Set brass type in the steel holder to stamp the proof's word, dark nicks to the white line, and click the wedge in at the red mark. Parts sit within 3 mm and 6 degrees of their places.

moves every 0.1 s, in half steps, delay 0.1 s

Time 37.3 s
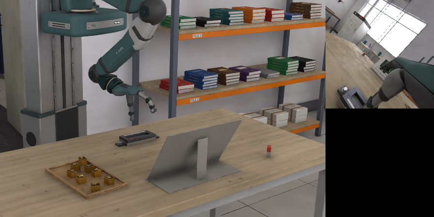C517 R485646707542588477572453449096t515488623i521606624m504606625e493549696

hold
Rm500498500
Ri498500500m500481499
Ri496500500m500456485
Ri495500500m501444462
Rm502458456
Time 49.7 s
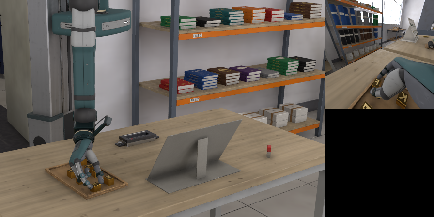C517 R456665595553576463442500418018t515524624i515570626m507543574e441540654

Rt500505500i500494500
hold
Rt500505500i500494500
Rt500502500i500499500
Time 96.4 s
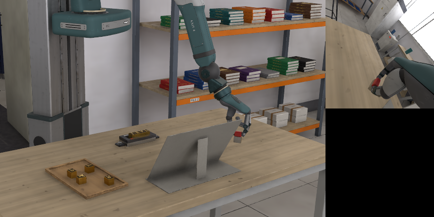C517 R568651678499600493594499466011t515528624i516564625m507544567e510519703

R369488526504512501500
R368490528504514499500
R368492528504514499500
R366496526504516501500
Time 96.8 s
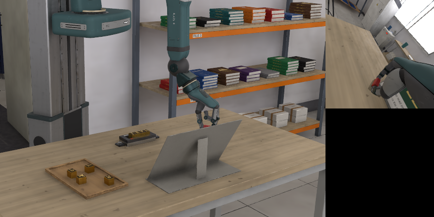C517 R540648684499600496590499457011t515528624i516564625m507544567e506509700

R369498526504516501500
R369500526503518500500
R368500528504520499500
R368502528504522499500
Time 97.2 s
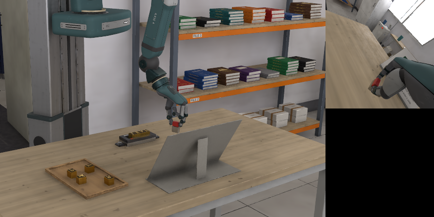C517 R513648690500600498585499447011t515528624i516564625m507544567e502508694

R367506525503524500500
R372508523503528500500
R376512525503530497500t502505499i500496499
R397518523501528499500
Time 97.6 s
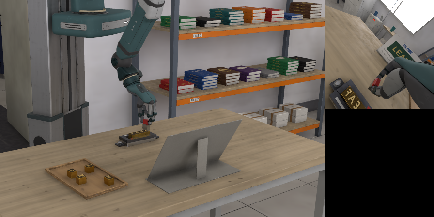C517 R486649696501600501573500432011t515528624i516564625m507544567e497518683

R428522514501522499500
R458518506500514500500
hold
hold
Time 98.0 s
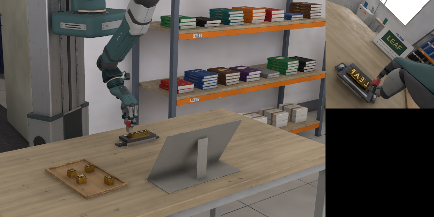C517 R473652699502600501563500422011t516528624i515564625m507544567e489533674

hold
R500506497499496504500t500507499i501494499
R500512497497492506500t500513497i502488497
R501514499t501519494i503482494m500500499
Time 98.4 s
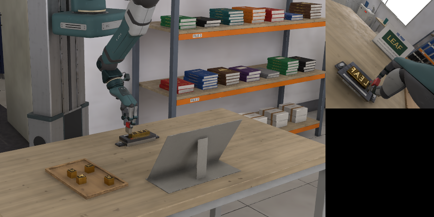C517 R473653698500600500564500424011t516528624i515565625m507544567e489533674

R500516500t501519494i503481493m500501497
R500518500t502520494i503480493m500500497
R500520500m500501497
R500518500
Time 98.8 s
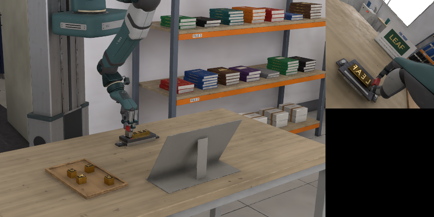C517 R473657698499600500566500425010t515529624i516564625m507544564e489536674

R499514499
hold
R500502500
hold
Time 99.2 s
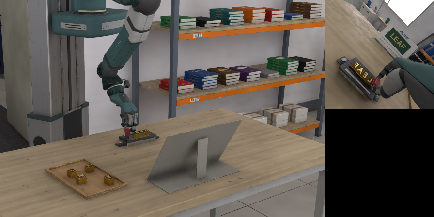C517 R473659698499600500566500424010t516529624i516564625m507545563e488538674

hold
Rt501515496i501485495
Rt500505499i500495499
R500502500t500499500i500501500
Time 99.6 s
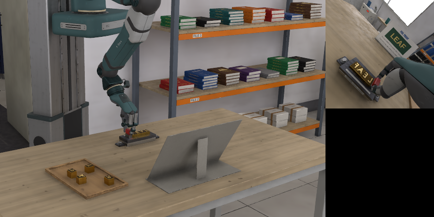C517 R473659698499600500566500425011t515529624i515564625m507545563e488539674

Rt500497500i501503500
Rt500496500i501504500
hold
Rm500500501
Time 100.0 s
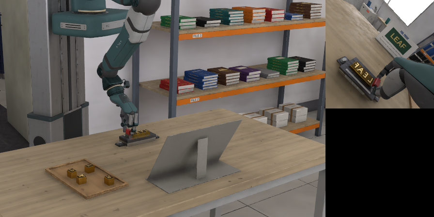C517 R473660698499600500566500425016t515525625i516567625m507545563e488539674

Ri499501500m500499505
Rm500500506
Rm500500506
R500498500m499500506
R500490500m499499504
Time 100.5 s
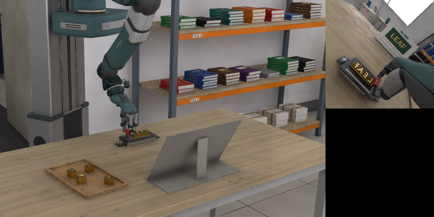C517 R473660698499600500566500425017t515524624i515569625m507545569e488539674

R501482501500498500500m500499504
R503478500m500500502
R506476494
R511484486
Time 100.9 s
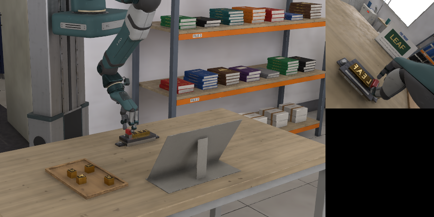C517 R473656698499600500566500425017t515524624i515569625m506544574e489534674

R517492480
R515504484
R510510490
R503514497
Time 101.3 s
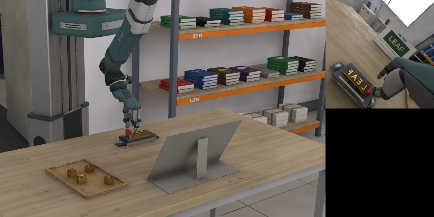C517 R476655695499600500566500425017t515524624i515569625m506544574e489531674

R500514497
R500518497t499502500
R503522497
Rt499501500
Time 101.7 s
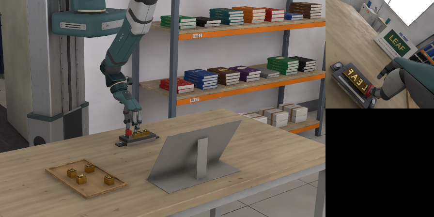C517 R476656695499600501566501425017t516524624i515569625m506544574e489531674

R501520496
R501512496
R500502497t500501501
R496496501
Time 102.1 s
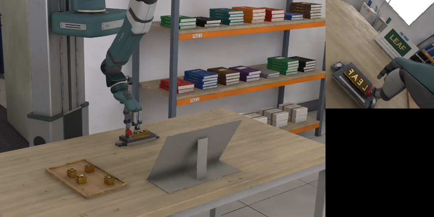C517 R476656695498600501566502425018t515524624i515569625m506544574e489530674

R490490507
R485494516
R482504519
R486516514t500499500
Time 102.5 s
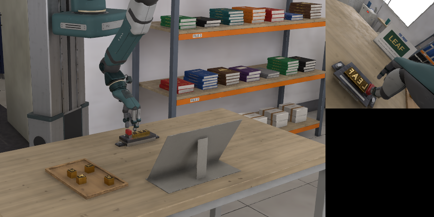C517 R475654696499600500566501425016t515525625i515569625m506544574e489532674

R493522507
R497524503
R500520500
R500512500
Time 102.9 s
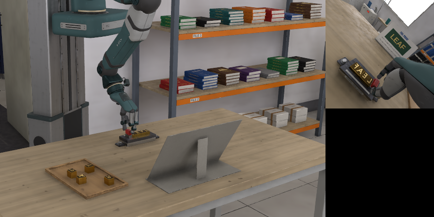C517 R473659698499600500566500425017t515524625i515569625m506544574e489538674

R500504500
hold
hold
Rt501506500i500495500
hold
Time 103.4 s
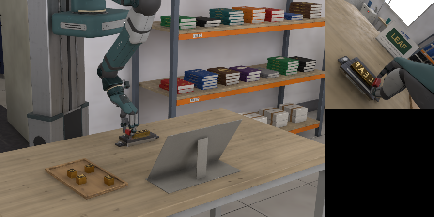C517 R473660698499600500566500425017t515524625i515569625m506544574e489539674

Rt500506500i500494500
Rt500501500i500499500
Rt500505499i500495499m500500499
Rt500509497i501491497m500500497
hold
R500494500t500510498i501490498m500500497
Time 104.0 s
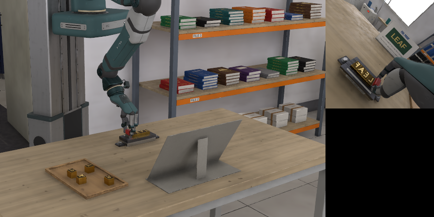C517 R473660698499600500566500425011t515529625i515565625m506544572e489539674

R500488500i501491498m500500497
R500488500m500500497
Rm500500497
hold
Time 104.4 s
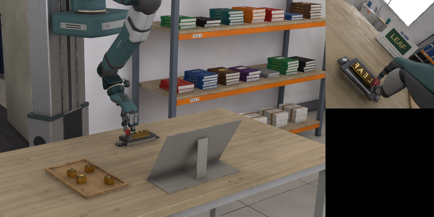C517 R473659698499600500566500425011t515529625i515565626m506544568e489538674

Rm500500497
Rt500507498i501493498m500500498
R500498500t500502499i500498499m500500501
Rt500499500i500501500
Rt500497500i500503500
Rt500495500i500505500
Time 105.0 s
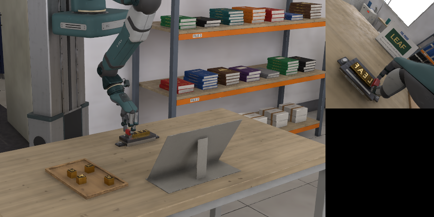C517 R473659698499600500566500425013t515527625i515566626m506544568e489538674

R500486500t500493500i500507500m500500502
R500470500501500501500t500496500i500504500
R503452497510500510500m500501503
R503440494523500519500m500500502
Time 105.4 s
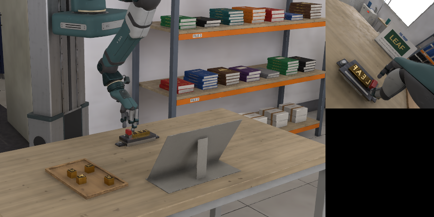C517 R473653698497600502566504425022t515521625i515572626m506544570e489530674

R506438491537500530500m500500502
R507444493544500537500t500501500m500500502
R504452496537500530500m500500502
R503462497524500521500m500500502
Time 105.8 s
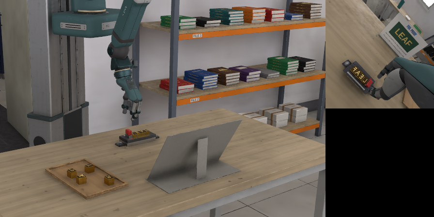C517 R473641698475593527562537430021t515522625i515572626m507544572e485498679

R500478497513500513500
Rm500500501
R501500499501500501500
hold
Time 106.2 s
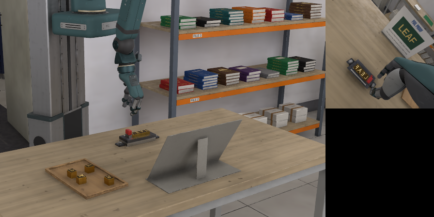C517 R473638698471590533559544433021t515522625i515572626m507544573e483493681

hold
hold
hold
hold
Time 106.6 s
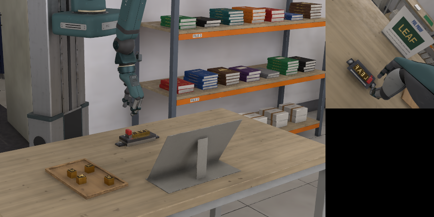C517 R473638698471590533559544433021t515522625i515572626m507544574e483493681

hold
hold
hold
hold
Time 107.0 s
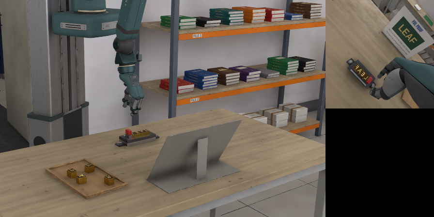C517 R473638698471590533559544433021t515522625i515572626m507544574e483493681

done
